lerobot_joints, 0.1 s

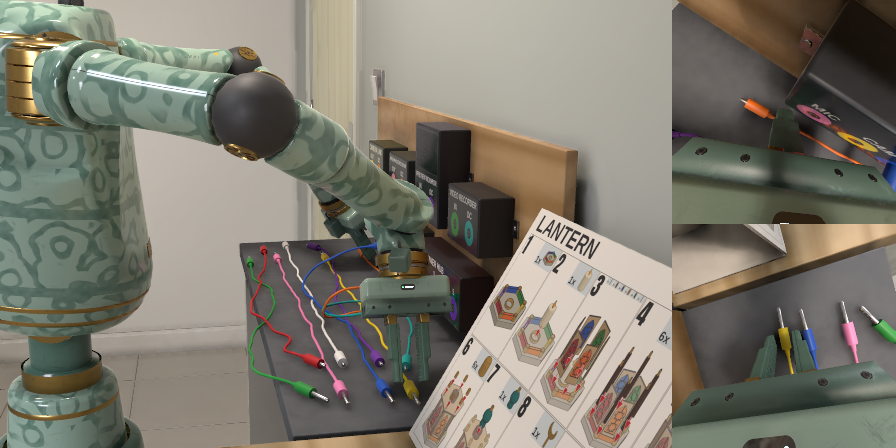R joints 91 44 -117 87 -137 94 -65, 490 -376 28, -2 -42 -91, -100 5 0, 23. L joints 98 34 -132 93 -149 60 -89, 570 268 21, 51 20 -84, 35 -94 -1, 0. Torso joints 373. Base. Camera 230 -1344 442, 16 96 -21, 99 -17 0
{"right_j1.pos": 91.5, "right_j2.pos": 44.2, "right_j3.pos": -117.5, "right_j4.pos": 87.2, "right_j5.pos": -137.0, "right_j6.pos": 94.0, "right_j7.pos": -65.2, "right_grip.pos": 21, "left_j1.pos": 97.7, "left_j2.pos": 33.6, "left_j3.pos": -132.3, "left_j4.pos": 92.9, "left_j5.pos": -149.4, "left_j6.pos": 60.3, "left_j7.pos": -88.7, "left_grip.pos": 0, "t1.pos": 373.4, "forward.pos": 0.0, "left.pos": 0.0, "turn_left.pos": 0.0}

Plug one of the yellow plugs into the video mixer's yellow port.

{"right_j1.pos": 90.2, "right_j2.pos": 43.6, "right_j3.pos": -117.4, "right_j4.pos": 86.1, "right_j5.pos": -137.0, "right_j6.pos": 93.0, "right_j7.pos": -64.7, "right_grip.pos": 21, "left_j1.pos": 96.5, "left_j2.pos": 33.5, "left_j3.pos": -131.8, "left_j4.pos": 90.9, "left_j5.pos": -148.5, "left_j6.pos": 58.6, "left_j7.pos": -89.2, "left_grip.pos": 0, "t1.pos": 373.4, "forward.pos": 0.0, "left.pos": 0.0, "turn_left.pos": 0.0}
